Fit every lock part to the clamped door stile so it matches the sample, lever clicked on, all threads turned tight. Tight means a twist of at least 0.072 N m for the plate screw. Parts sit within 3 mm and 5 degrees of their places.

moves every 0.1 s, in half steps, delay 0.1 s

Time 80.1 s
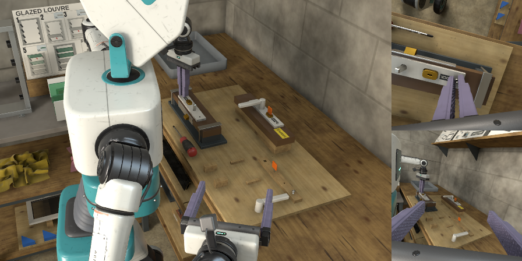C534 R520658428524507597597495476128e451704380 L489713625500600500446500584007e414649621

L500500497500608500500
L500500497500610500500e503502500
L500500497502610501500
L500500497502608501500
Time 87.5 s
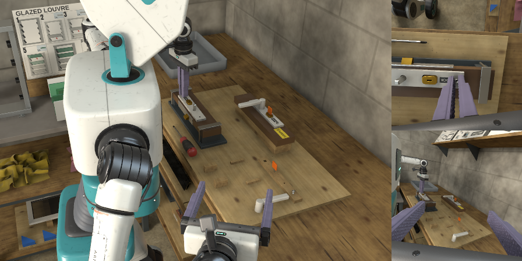C534 R520658428524507597597495476128e451704380 L489713625500600500474500597008e414649621

L501500498500608500500
L501500498500608500500
L501500498500608500500e498504499
L501500498500608500500
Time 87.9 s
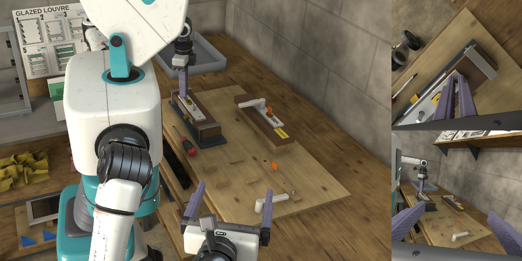C534 R520658428524507597597495476128e451704380 L489713625500600500545500589008e414649621

L500500497500608500500
L500500497500608500500
L500500497498606499500e501504498
L500500497498606499500
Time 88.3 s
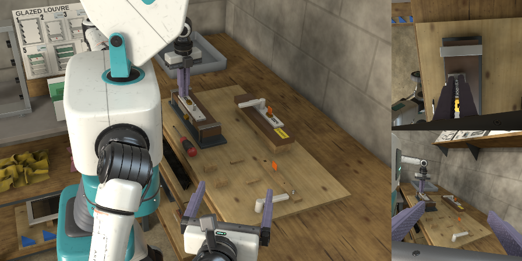C534 R520658428524507597597495476128e451704380 L489713625500600500598500517008e414649621

L500500497500608500500
L500500497500608500500
L500500497499608502500e503504500
L500500497499608502500
